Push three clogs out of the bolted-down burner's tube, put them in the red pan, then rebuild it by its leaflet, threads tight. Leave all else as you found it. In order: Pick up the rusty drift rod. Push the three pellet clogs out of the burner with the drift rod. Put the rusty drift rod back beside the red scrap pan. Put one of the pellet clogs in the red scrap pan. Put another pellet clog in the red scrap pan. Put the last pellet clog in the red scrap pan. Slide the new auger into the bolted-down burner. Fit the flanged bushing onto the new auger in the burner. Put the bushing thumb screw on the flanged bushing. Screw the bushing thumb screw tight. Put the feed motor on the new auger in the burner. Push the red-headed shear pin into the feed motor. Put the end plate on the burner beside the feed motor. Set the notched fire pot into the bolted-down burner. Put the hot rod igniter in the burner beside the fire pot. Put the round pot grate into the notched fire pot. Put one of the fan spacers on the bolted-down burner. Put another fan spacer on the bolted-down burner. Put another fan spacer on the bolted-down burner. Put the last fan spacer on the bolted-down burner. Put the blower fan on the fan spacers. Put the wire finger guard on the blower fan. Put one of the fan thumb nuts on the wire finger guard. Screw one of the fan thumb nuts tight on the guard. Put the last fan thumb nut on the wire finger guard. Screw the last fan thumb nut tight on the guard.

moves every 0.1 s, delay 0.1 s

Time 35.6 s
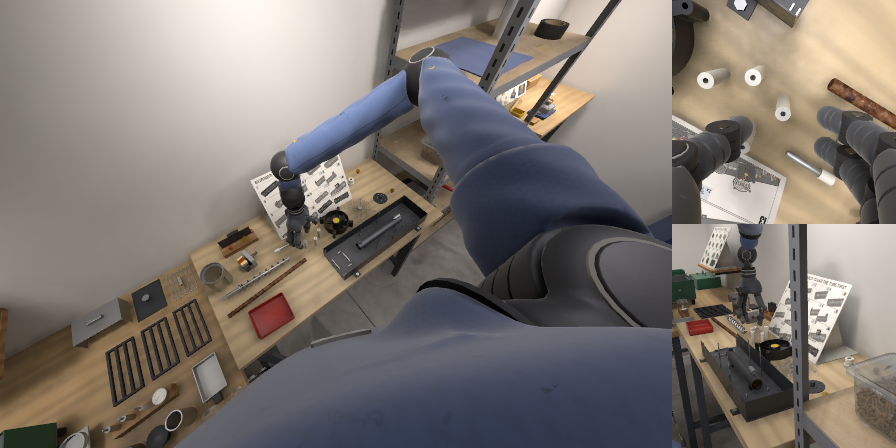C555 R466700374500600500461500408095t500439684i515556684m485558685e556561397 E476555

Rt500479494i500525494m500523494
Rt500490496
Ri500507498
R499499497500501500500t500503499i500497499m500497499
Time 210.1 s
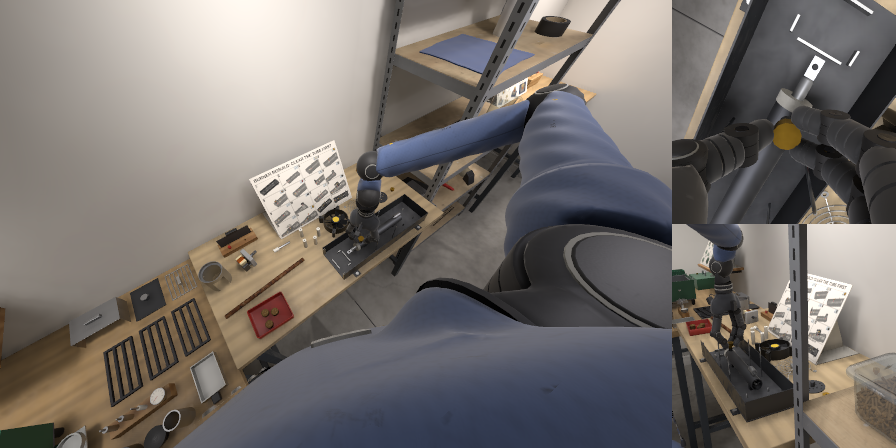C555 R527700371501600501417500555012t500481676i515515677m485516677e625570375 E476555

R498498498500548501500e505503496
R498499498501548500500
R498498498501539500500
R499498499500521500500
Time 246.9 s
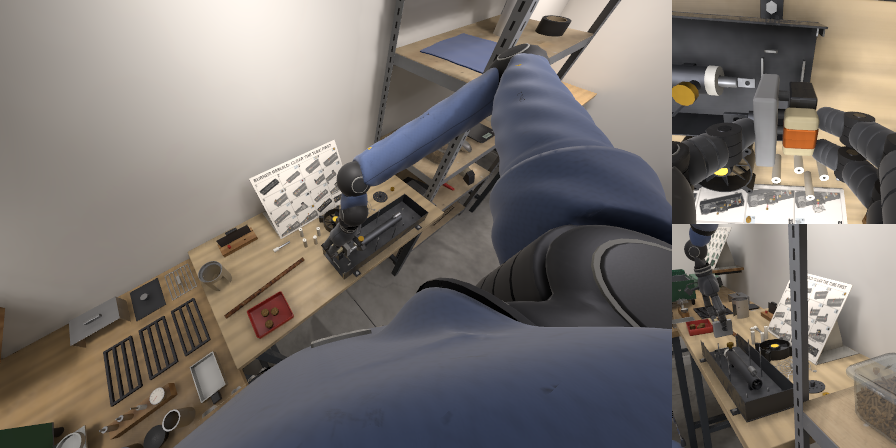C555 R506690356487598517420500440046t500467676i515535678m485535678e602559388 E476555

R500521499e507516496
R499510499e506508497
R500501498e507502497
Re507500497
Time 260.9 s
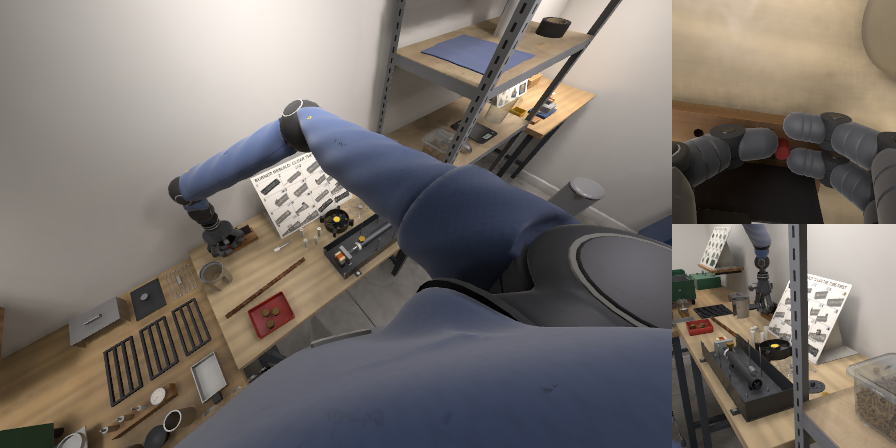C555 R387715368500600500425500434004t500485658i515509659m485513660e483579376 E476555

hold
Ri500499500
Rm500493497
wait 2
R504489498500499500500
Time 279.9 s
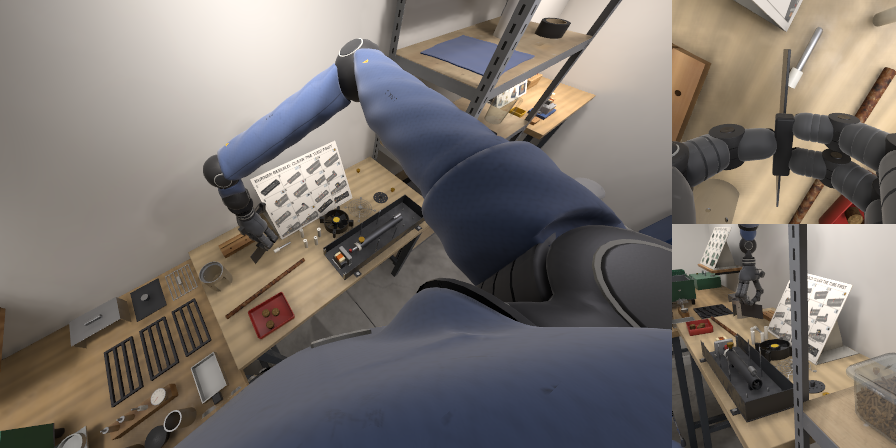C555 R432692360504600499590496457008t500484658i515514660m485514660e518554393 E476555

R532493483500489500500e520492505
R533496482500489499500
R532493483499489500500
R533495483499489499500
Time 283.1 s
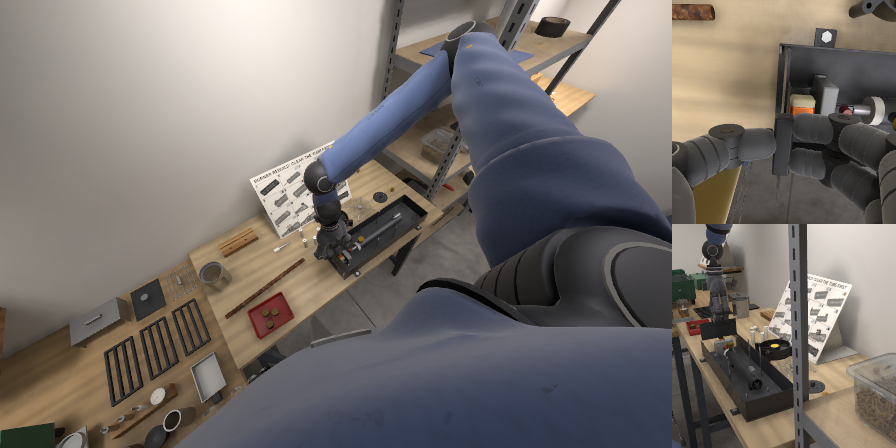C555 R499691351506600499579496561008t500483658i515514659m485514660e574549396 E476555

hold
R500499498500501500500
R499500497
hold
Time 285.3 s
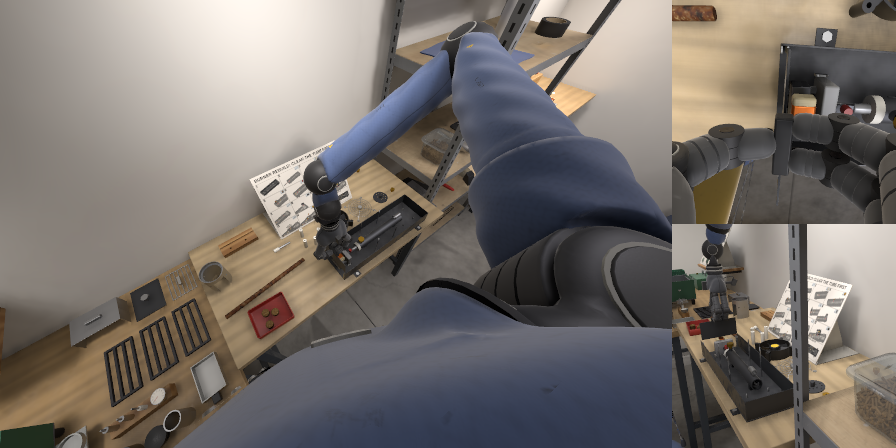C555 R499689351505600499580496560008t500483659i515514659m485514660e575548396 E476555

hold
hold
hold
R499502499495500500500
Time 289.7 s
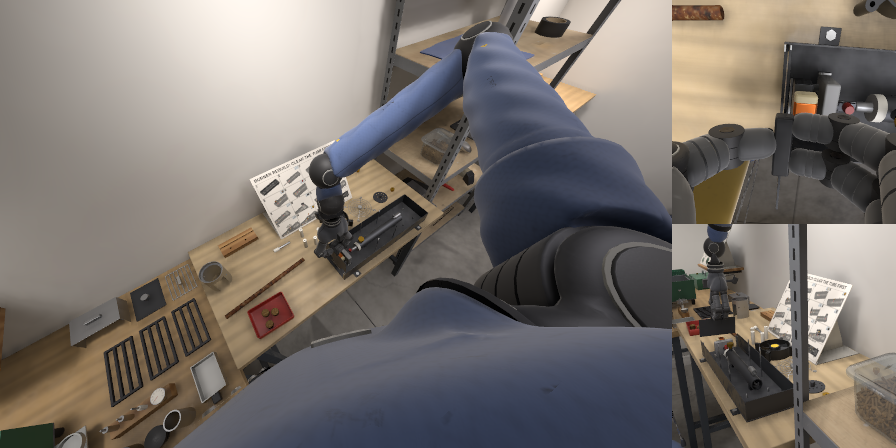C555 R499688351502600495579501561008t500483659i515514659m485514659e581549395 E476555

hold
R499499500497500500500
R499501501495500501500
R499502502
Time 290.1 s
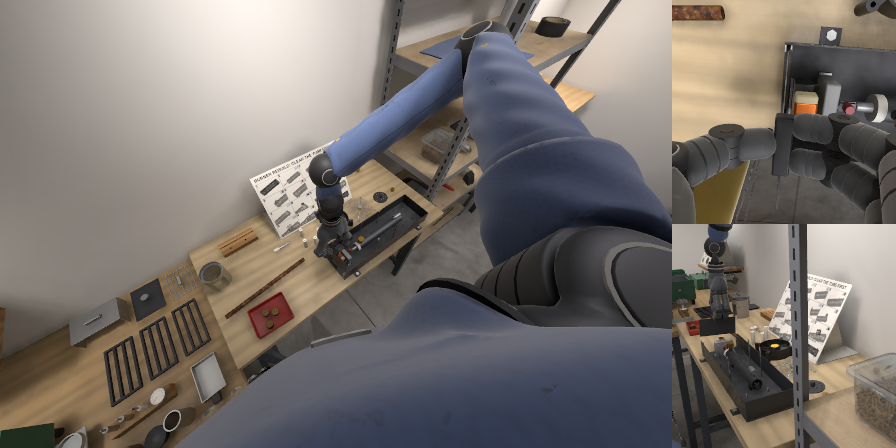C555 R498688351502600492579503561008t500483659i515514659m485514659e583549394 E476555

R498502501
R499502498502500501500
R500501496504500503500
R501500496
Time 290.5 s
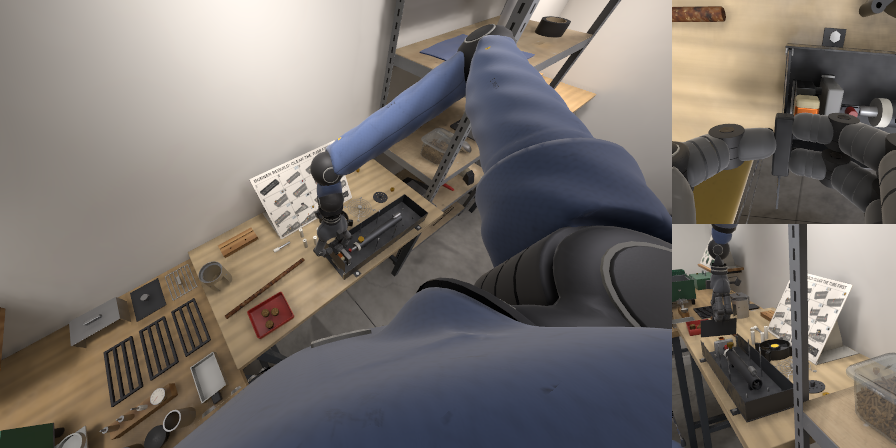C555 R498690351501600492579504561008t500483659i515514659m485514659e584551394 E476555

hold
hold
hold
R499499499501501500500
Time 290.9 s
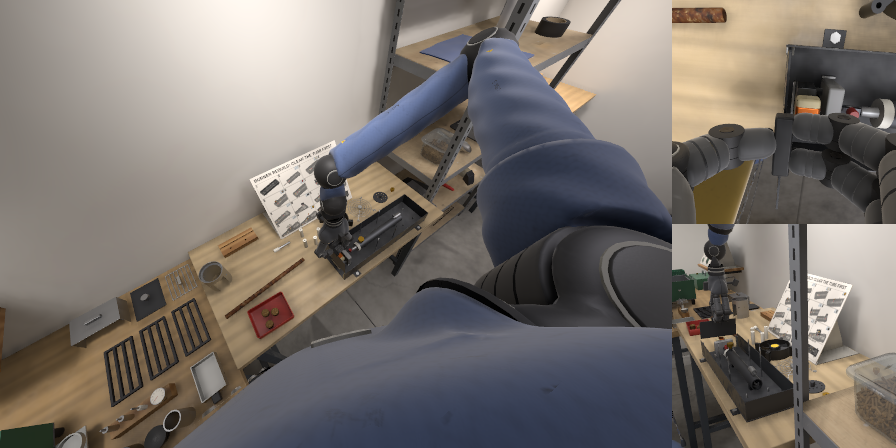C555 R498690351499600494579505561008t500483659i515514659m485514659e585551394 E476555

hold
R500499499
hold
hold
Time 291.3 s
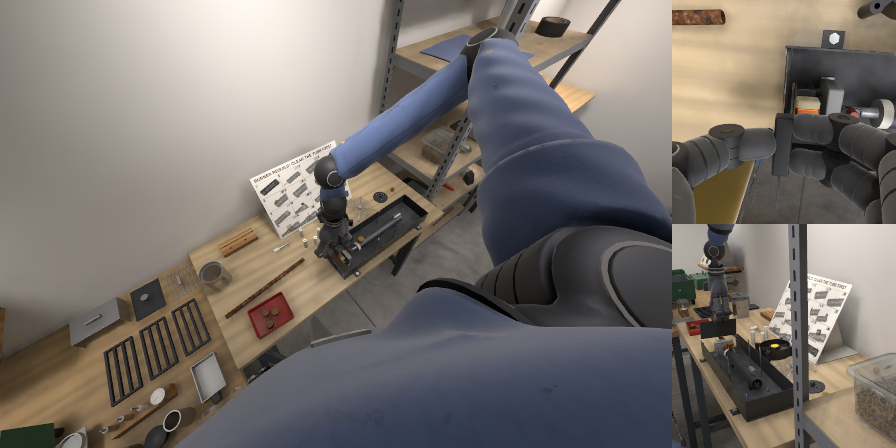C555 R499690351499600494580504560008t500483659i515514659m485514659e585551394 E476555

hold
R499500498
R499502498
R500503498
R500504498
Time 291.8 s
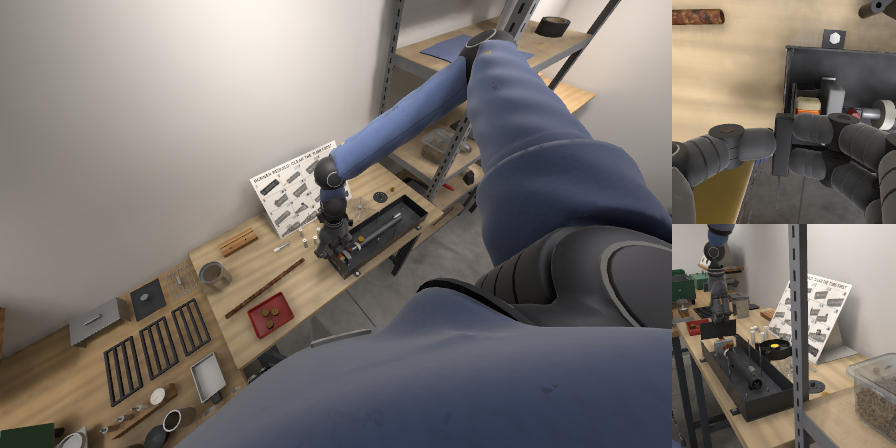C555 R499692351499600494580504560008t500483659i515514659m485514659e585552394 E476555

R500504498
R500504498
Rt500512493i500490494m500491496
R499498499
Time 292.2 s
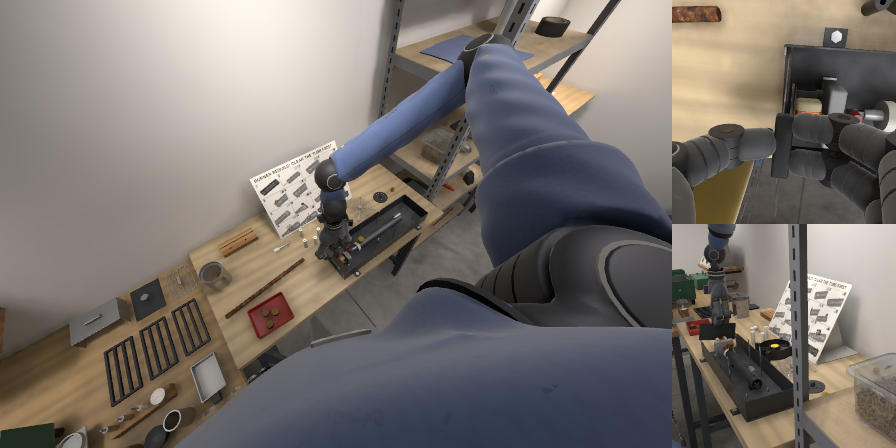C555 R499693351499600494580504560008t500483659i515514660m485513658e584554394 E476555

hold
hold
hold
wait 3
R499496498
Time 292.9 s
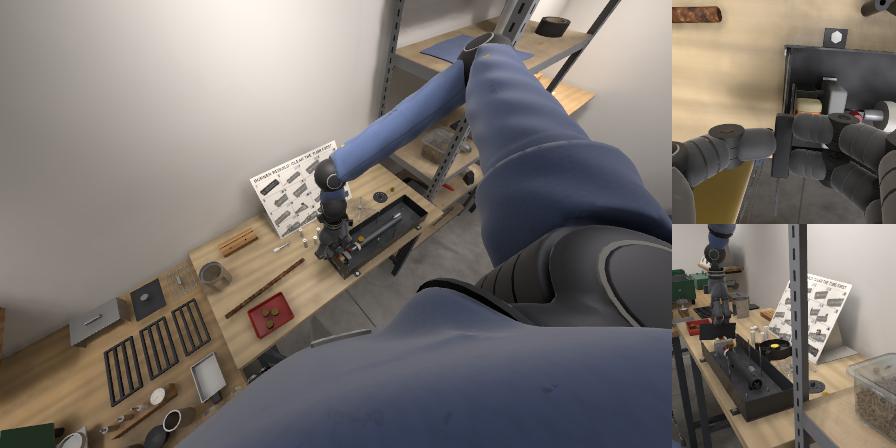C555 R499693351499600494580504560008t500483659i515514660m485513659e584553394 E476555

R499492499
R499490499503499501500
R499491498506498503500
R500491496508498504500
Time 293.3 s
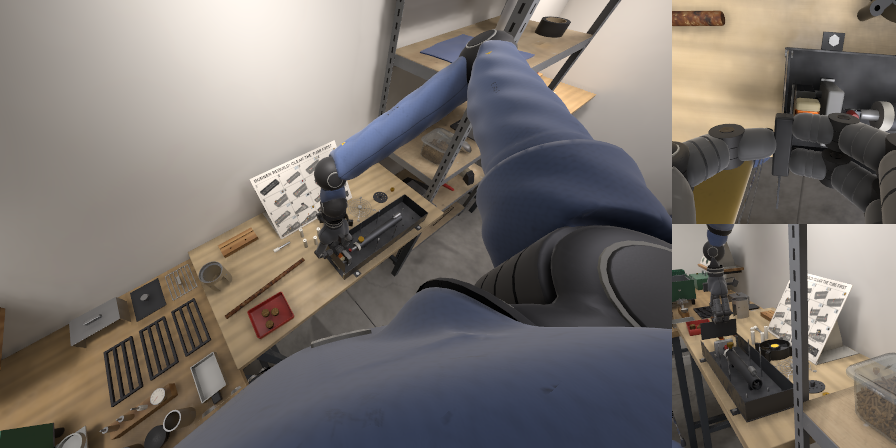C555 R498690351498600497579504561008t500483659i515514659m485514659e585552393 E476555

R500491496509498504500
R500494497506499502500
hold
hold
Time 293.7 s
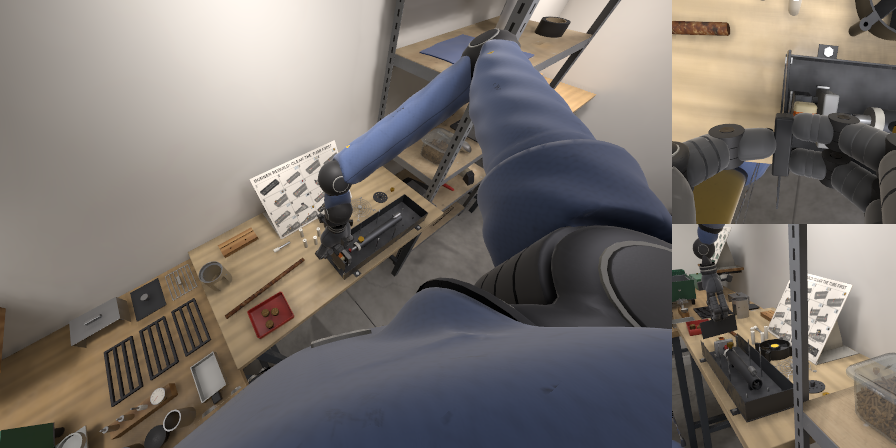C555 R498688351494600506578501563008t500483659i515514659m485514659e586552393 E476555

R499500499496501496500
R499501499493502493500
R498501500495502495500
R499499499
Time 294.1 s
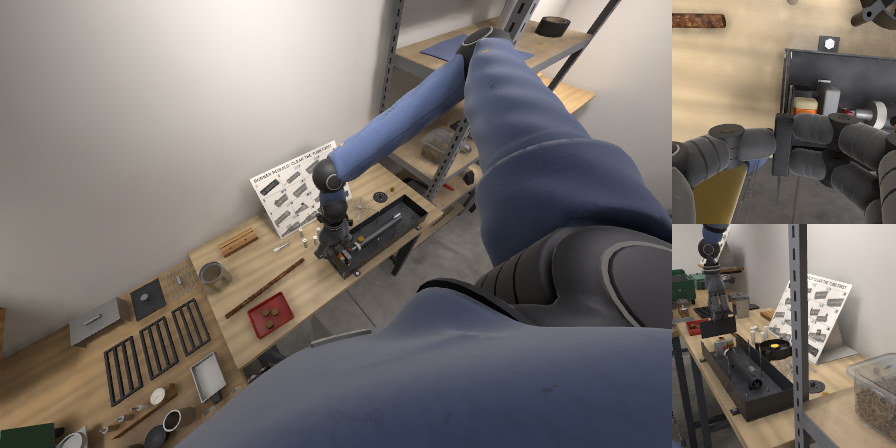C555 R498689351500600500579500561008t500483659i515514659m485514659e582551394 E476555

hold
R500498498
hold
hold
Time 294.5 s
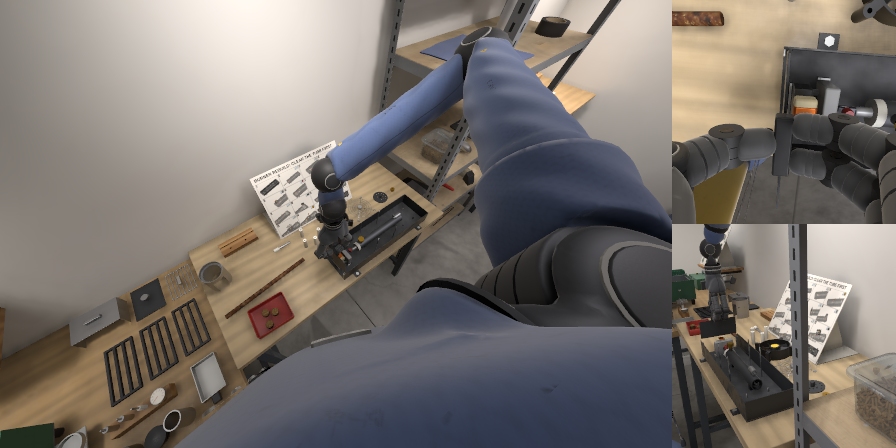C555 R498689351500600500579500561008t500483659i515514659m485514659e582551394 E476555

R499500499
R499502499
R499503498
R500503498
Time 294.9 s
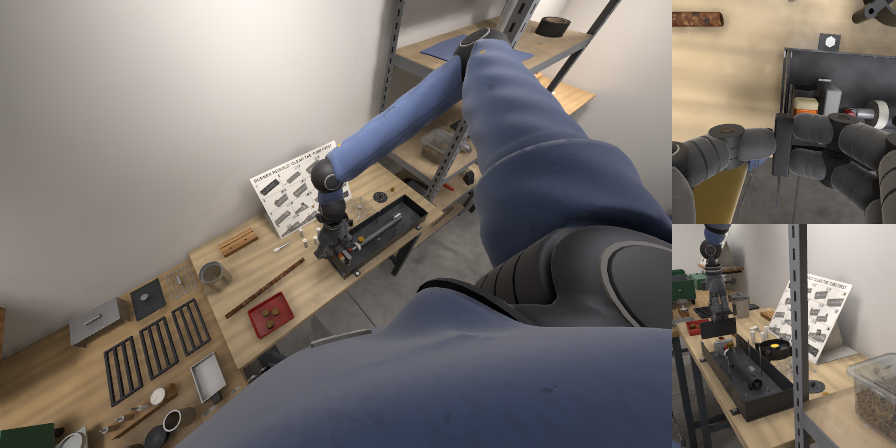C555 R498690351500600499579500561008t500483659i515514659m485514659e581552394 E476555

R500503499
R500504499
R499504498
R499503498
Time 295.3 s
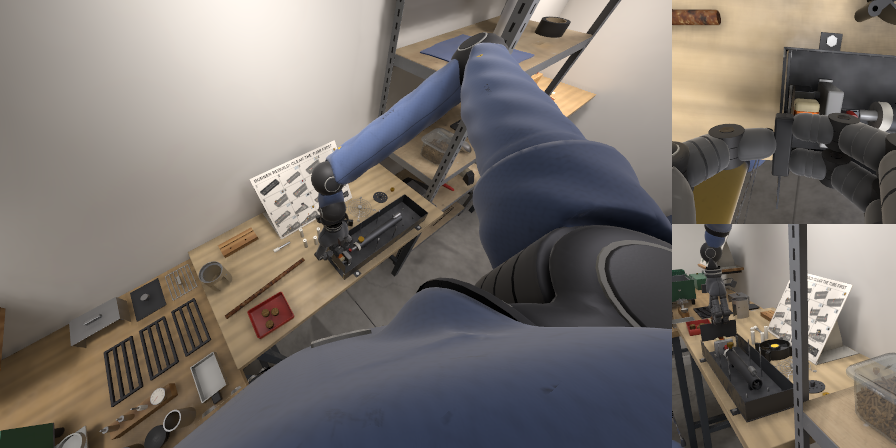C555 R499693351500600499579500561008t500483659i515514659m485514659e581553394 E476555

R499503499
R499503499e503501500
R499503499e503501500
R499503499e504502500
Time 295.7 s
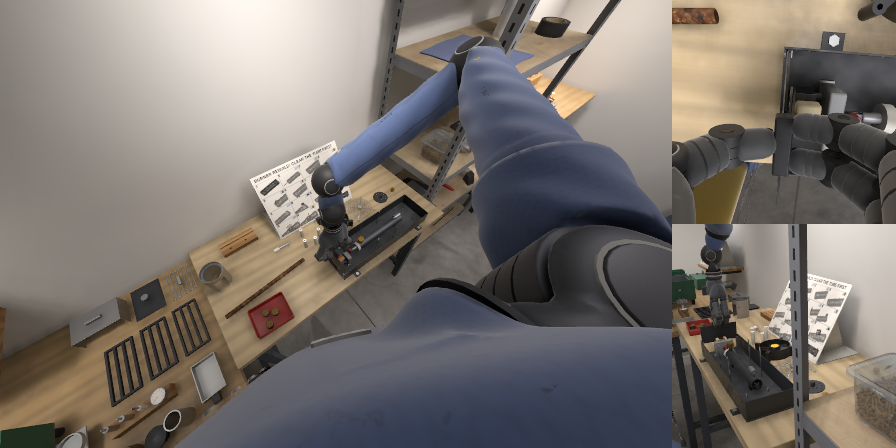C555 R498695351500600500579500561008t500483659i515514659m485514659e580555394 E476555

R500503498
hold
hold
hold
R499506499499500500500
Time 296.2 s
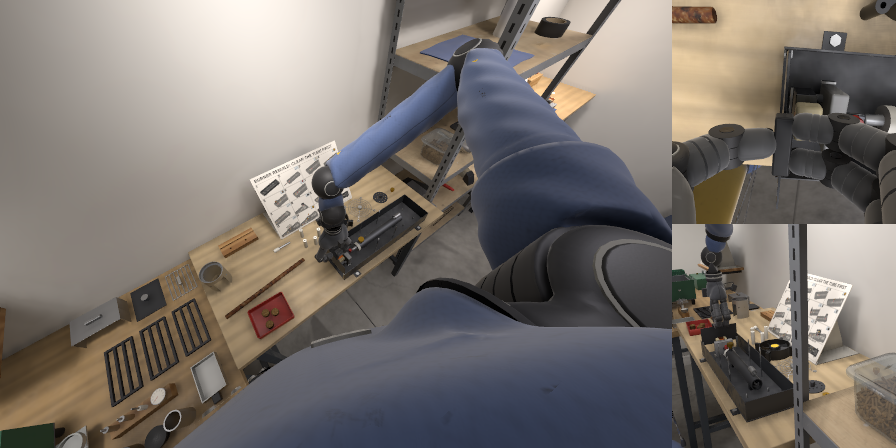C555 R498696351500600500579500561008t500483659i515514659m485514659e580556394 E476555

R499514499
R500518499
R500516499
R500509498
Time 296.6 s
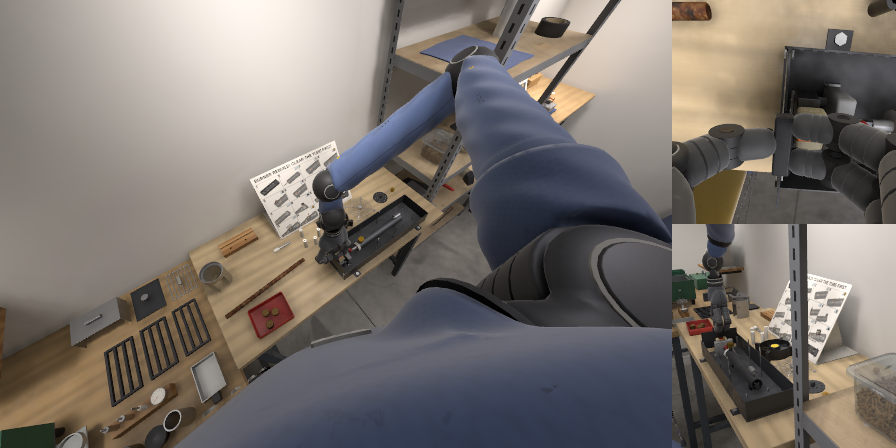C555 R498703351500600498579501561008t500483659i515514659m485514659e580561394 E476555

R500502498t500509495i500492496m500493497
Rt500503498i500497499m500497499
Rt500499500i500501500m500501500
Rt500498500i500502500m500502500
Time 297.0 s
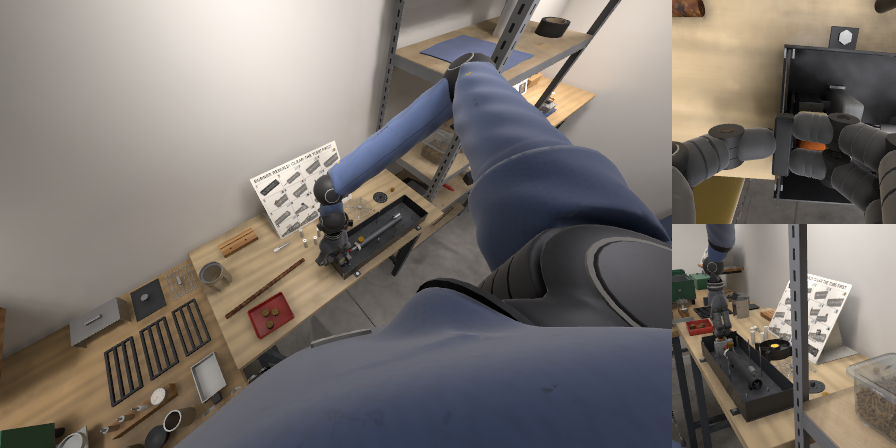C555 R499705350500600499579501561009t500482659i515514660m485514660e580562394 E476555

Rt500497500i500503500m500503500
Rt500496500i500504500m500504500
Rt500495500i500505500m500506500
Rt500497500
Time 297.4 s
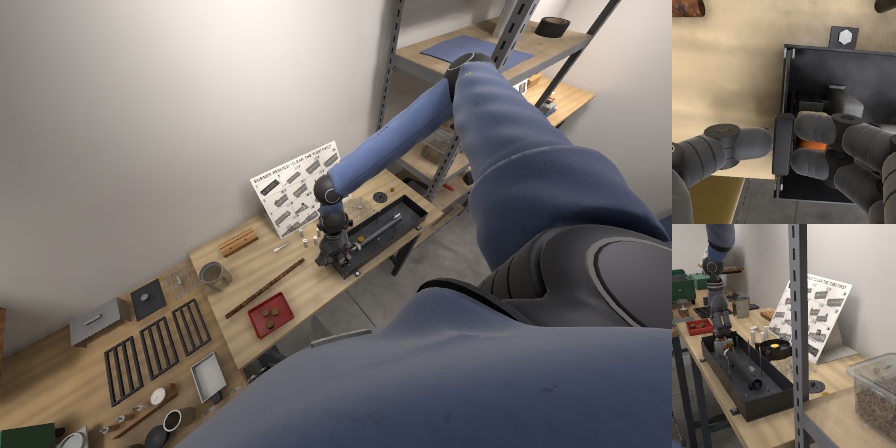C555 R499704350500600499579501561017t500479659i515518660m485518660e580562394 E476555

Rm500503500
hold
Rt500501500
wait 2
R499488499
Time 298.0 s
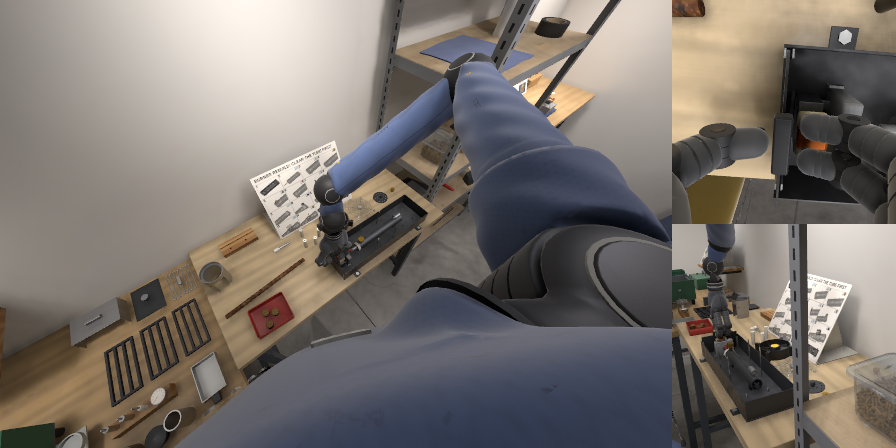C555 R499704351500600499579501561022t500477659i515521660m485521660e580562394 E476555

R497476498t500496500i500504501m500504500
R487471497t500487501i500513500m500512500e490480502
R474473495t500484506i500521512m500520511e473481506
R458481493t500479516i500520516m500520516
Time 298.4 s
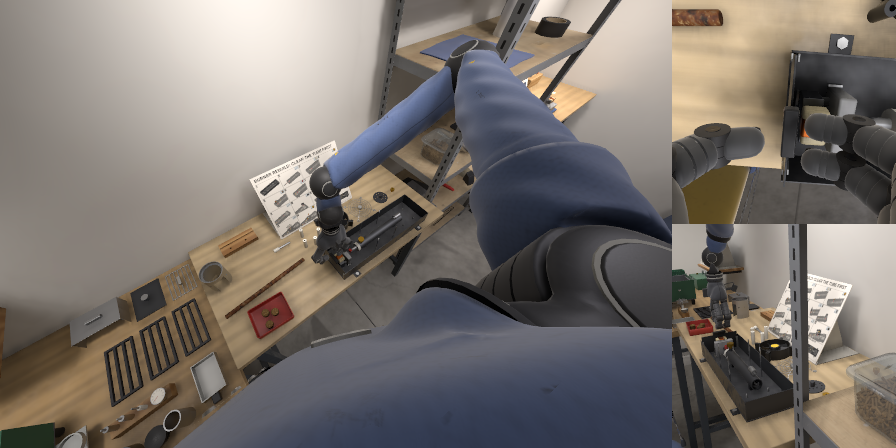C555 R493693350500600499579501561042t500467661i515532662m485531662e574553396 E476555

R448490491500500499500t500474516i500525515m500526515
R444494491i500515507m500516507
R445496490i500513503m500513503
R446495490t500494501e447500498
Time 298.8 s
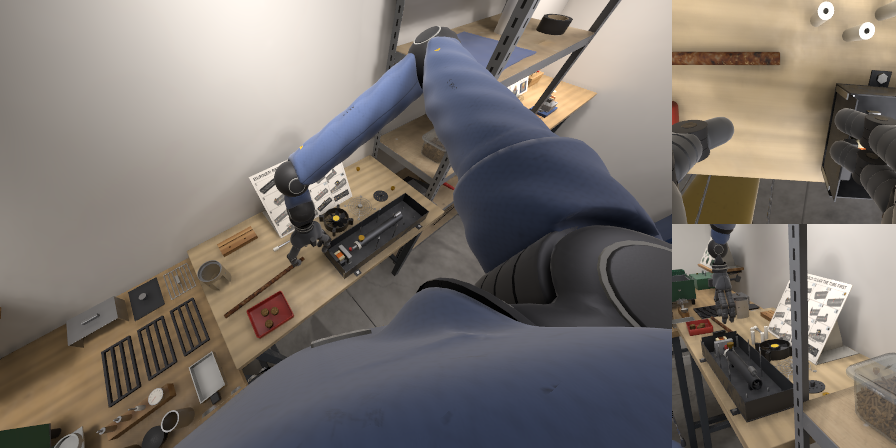C555 R471688346501600499579500561090t500442677i515555677m485555677e551552397 E476555

R447495490t500499499
R445495490501501501500t500499499
R446496489
R444494490
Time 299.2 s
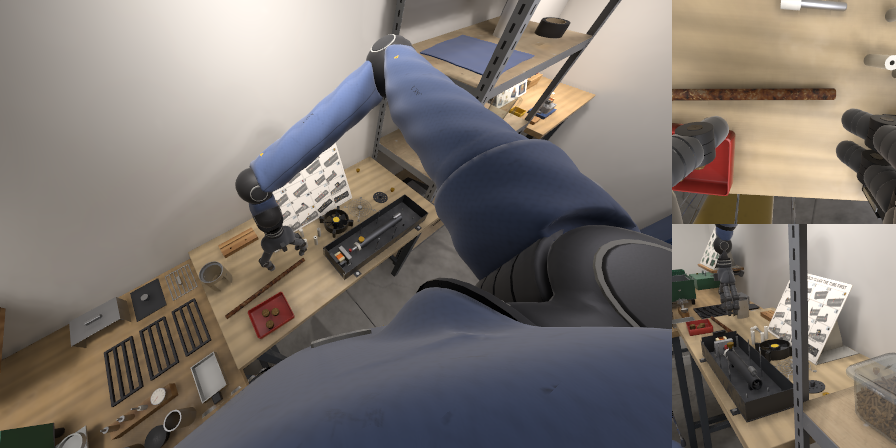C555 R448689343501600499580500560096t500440676i515559678m485559678e528555395 E476555

R445495491e452499489
R445495490
R445494490
R446495490
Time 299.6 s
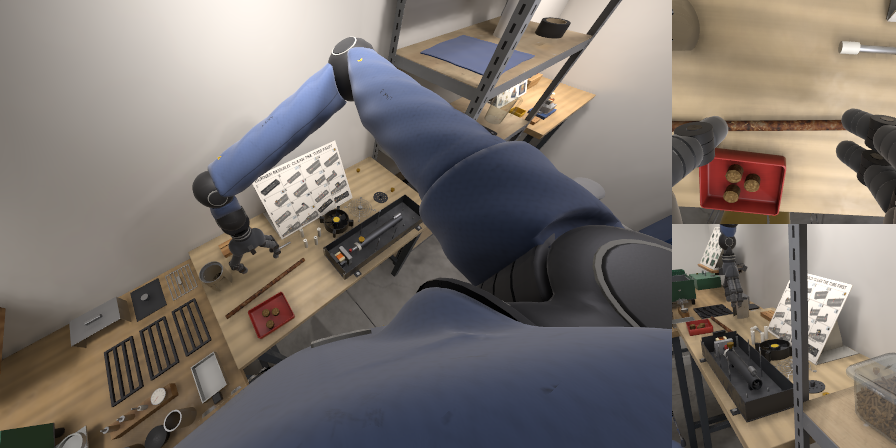C555 R424688339501600499580500560096t500440676i515559678m485559678e507555390 E476555

R446495491
R445495491501501501500
R446495490
R448495490
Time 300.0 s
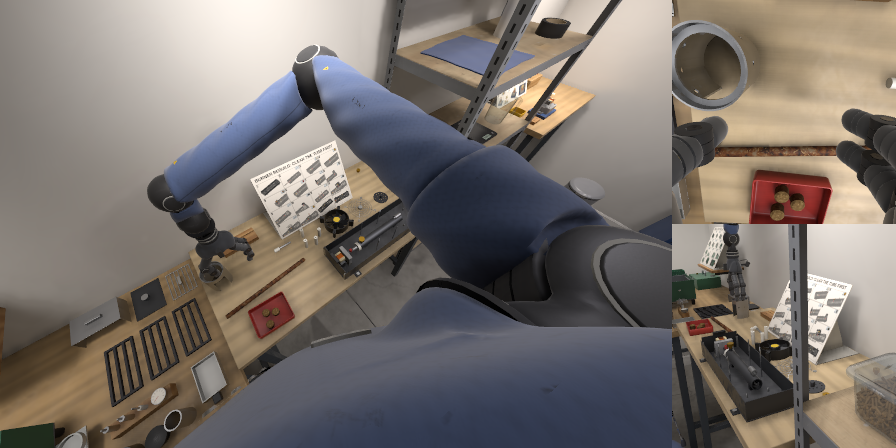C555 R401686336501600499580500559096t500440676i515559678m485559678e488556382 E476555

R452496491
R463497493
R475497495
R487498498
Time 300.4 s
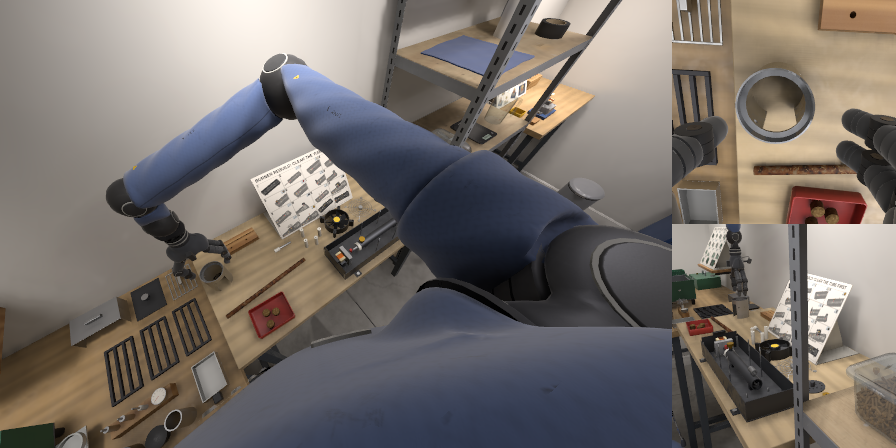C555 R385685334501600499580500559096t500440676i515559678m485559678e476556374 E476555

hold
hold
hold
R500498498501500500500
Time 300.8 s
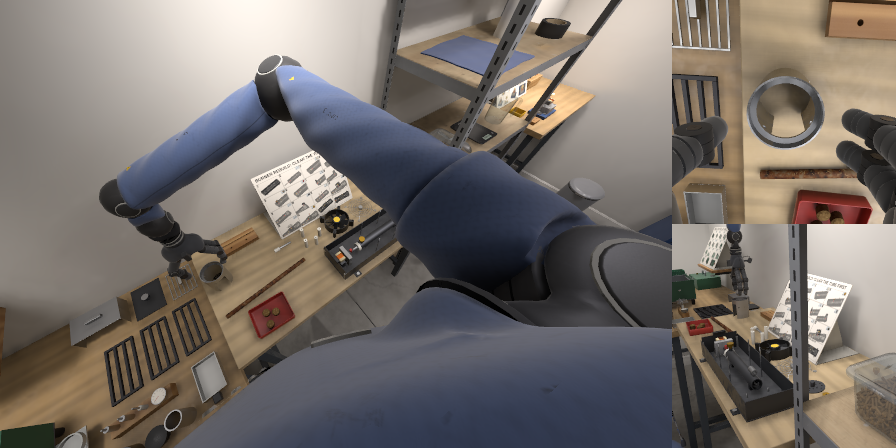C555 R384685334500600499580500560096t500440676i515559678m485559678e475557374 E476555

hold
R499504499
R500513500
R500520499
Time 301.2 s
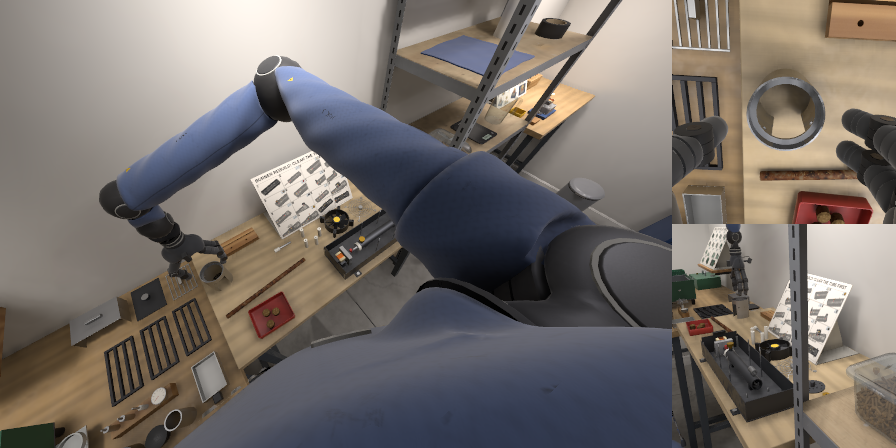C555 R384687334500600500580500560096t500440676i515559678m485559678e474558374 E476555

R500522498500501500500
R499520498
R500517499
R500512499
